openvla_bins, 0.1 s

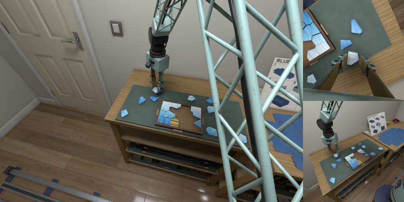R 34 -96 925, 0 68 73, -60 -58 55, 49. Camera 674, 0 -68 -73

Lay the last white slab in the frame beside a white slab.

132 127 120 128 118 117 63
